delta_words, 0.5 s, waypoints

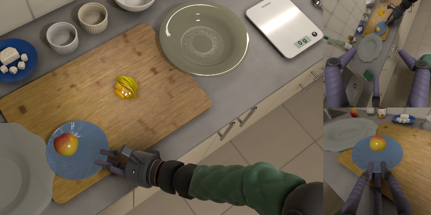R -83 909 244, -85 42 31, 10 -45 89, 20. L -229 618 -136, 7 59 80, 98 12 -17, 102. Camera 953, 7 92 40, 100 -7 0

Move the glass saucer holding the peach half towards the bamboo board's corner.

R right 34 up 25 near 13 tipaway 0 open 1 L right 1 away 1
